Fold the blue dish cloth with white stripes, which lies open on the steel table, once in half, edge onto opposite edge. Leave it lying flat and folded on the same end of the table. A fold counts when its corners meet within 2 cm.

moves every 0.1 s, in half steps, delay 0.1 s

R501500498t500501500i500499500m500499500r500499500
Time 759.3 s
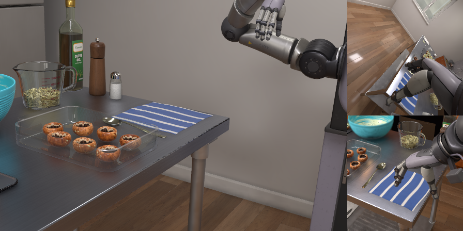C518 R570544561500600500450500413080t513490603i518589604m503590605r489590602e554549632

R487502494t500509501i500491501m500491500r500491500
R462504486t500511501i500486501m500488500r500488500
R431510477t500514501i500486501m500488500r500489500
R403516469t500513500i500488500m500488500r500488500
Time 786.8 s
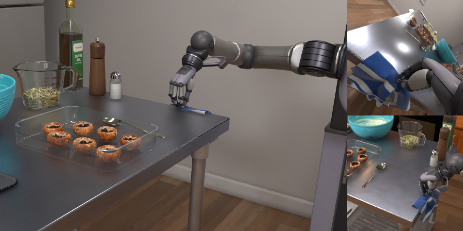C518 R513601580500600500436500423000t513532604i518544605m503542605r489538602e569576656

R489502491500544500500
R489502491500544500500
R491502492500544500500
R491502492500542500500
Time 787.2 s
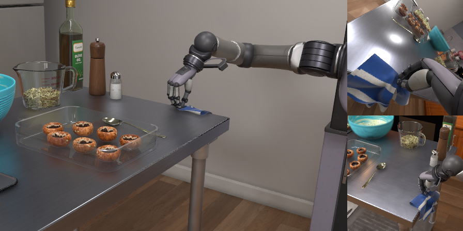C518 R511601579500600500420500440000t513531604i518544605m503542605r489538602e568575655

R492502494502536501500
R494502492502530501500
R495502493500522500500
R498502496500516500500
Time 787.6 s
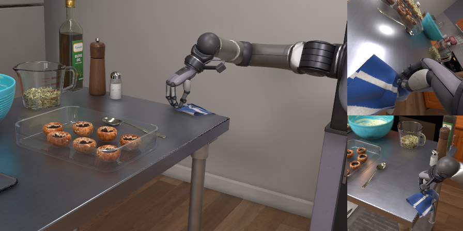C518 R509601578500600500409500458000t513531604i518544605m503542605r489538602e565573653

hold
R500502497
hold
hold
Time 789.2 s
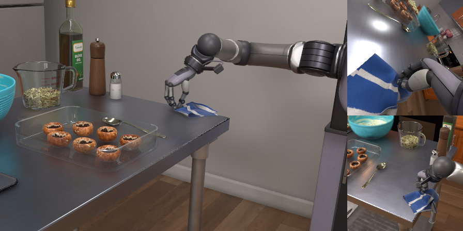C518 R508601576500600500405500467000t513531604i518544605m503542605r489538602e563572651

R482502459502514501500
R480502455502514501500
R476502451500514500500
R475502448500512500500
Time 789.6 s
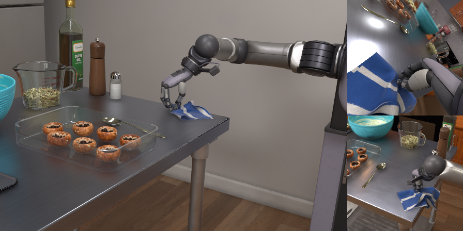C518 R505601571500600500403500474000t513531604i518544605m503542605r489538602e559569645

R474502447500510500500
R474502447
R475502448
R477502450499498502500
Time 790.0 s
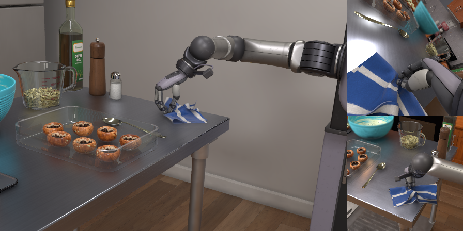C518 R501601563500600500402500480000t513531604i518544605m503542605r489538602e554566637

R479502454499494502500
R480502458500492500500
R484502463500492500500
R487502469500494500500
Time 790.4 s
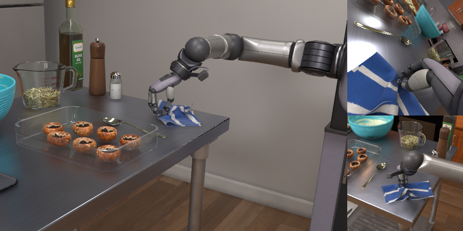C518 R497601555500600500402500478000t513531604i518544605m503542605r489538602e551564630

R491502477500494500500
R494502485
R498502490
hold
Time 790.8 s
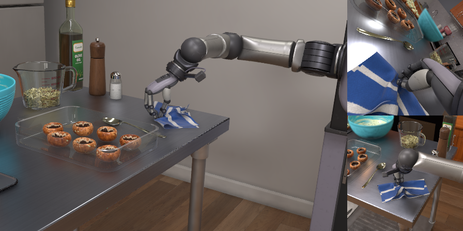C518 R495601551500600500403500475000t513531604i518544605m503542605r489538602e550563626

hold
hold
R500502497500496500500
R501502496500490500500
R499502494500480500500
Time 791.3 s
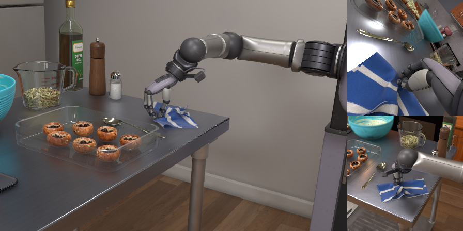C518 R495601551500600500403500474000t513531604i518544605m503542605r489538602e549562626

R499502492502470501500
R498502490499462502500
R499502489499456502500
R500502490500452500500
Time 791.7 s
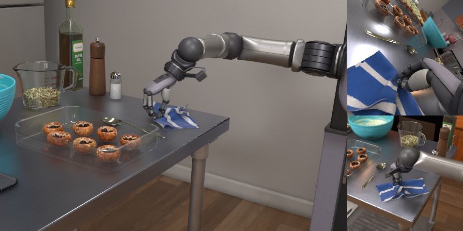C518 R495601550500600500408500461000t513531604i518544605m503542605r489538602e550563627

R502502491500450500500
R504502493500450500500
R505502494500450500500
R508502496500452500500
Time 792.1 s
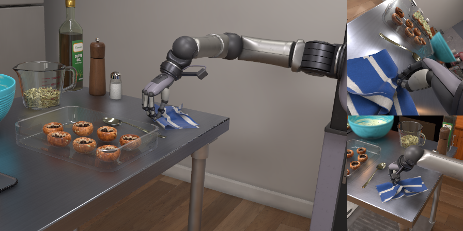C518 R495601549500600500422500438000t513531604i518544605m503542605r489538602e550563628

R512502502500454500500
R514502509499460502500
R517502514500468500500
R519502521500478500500
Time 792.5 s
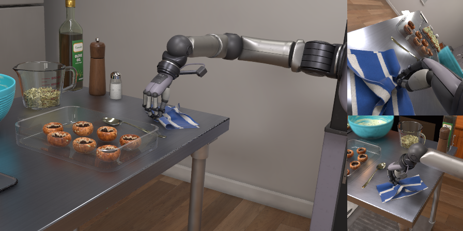C518 R496601549500600500440500420000t513532604i518544605m503542605r489538602e551564630

R521502522500486500500
R517502520
R513502516
hold
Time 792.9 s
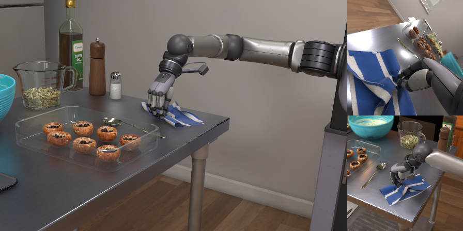C518 R498601552499600500448499414000t513532604i518544605m503542605r489538602e552565633

hold
hold
hold
R498502496
R495502491
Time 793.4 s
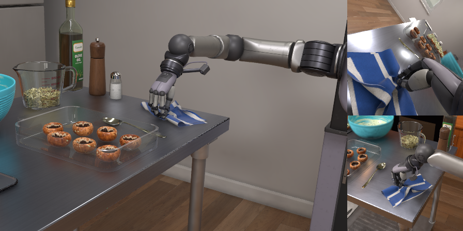C518 R499601553500600500449499414000t513532604i518544605m503542605r489538602e553565634

R487502484
R484502479
R484502479
R487502481
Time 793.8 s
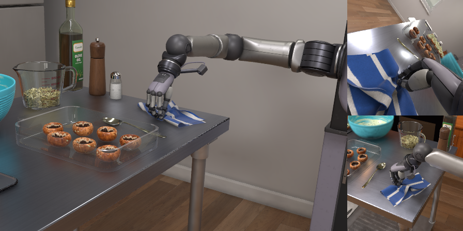C518 R497601551500600500449500414000t513532604i518544605m503542605r489538602e552564632

R492502488
hold
hold
hold
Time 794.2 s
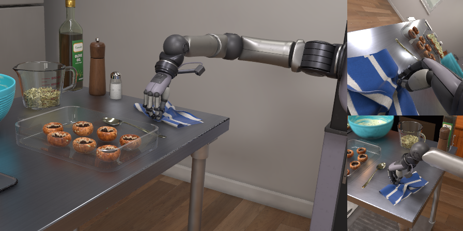C518 R496601549500600500449500414000t513532604i518544605m503542605r489538602e551563630

R501492498r500501500
R501480498t499497501i500504501m500505501r499506501
R502460501500508500500t499491501i500511501m500513501r499513501
R503440505500516500500t500487500i500513500m500516500r500520501
R507430519500528500500i500512500m500510499r500514500
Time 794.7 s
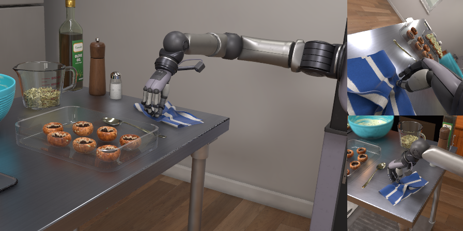C518 R496598549500600500447500415011t512527605i518551606m503550606r489546603e551563629

R510428535500538500500m500508500r501507499
R514436548500546500500m500504500r501506499
R517448558500548500500
R515466560500548500500
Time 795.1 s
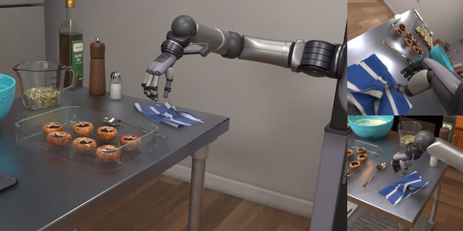C518 R497587555500600500431500428029t513518604i518560606m503560606r490559602e552563632

R515480554500544500500r500501500
R511490537500530500500
R507494519502516501500
hold
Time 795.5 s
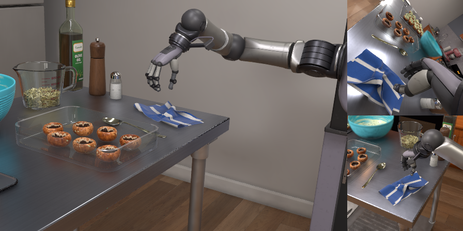C518 R499583563500600499416500445030t513518604i518560606m503560605r490561602e554565637

hold
hold
R501498498500500500500
R504502508497504503500
R506508524495512506500
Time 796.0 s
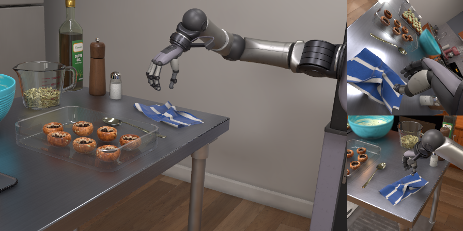C518 R499583564500600500415500447030t513518604i518560606m503560605r490561602e554566638

R508518543491520514500
R513528560491528521500e541536563
R515538567490532525500e554538573
R514544564490530525500
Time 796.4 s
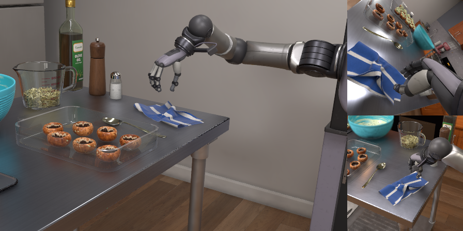C518 R500587571491600496410491457030t513518604i518560606m503560605r490561602e558570644

R513548550492524519500
R511552530495514512500
R507548514
R502540504
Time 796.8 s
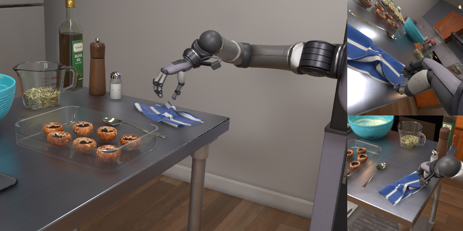C518 R501595579480598493407479469030t513518604i518560606m503560605r490561602e566574653

R497530500
R493520496
R491510495
hold
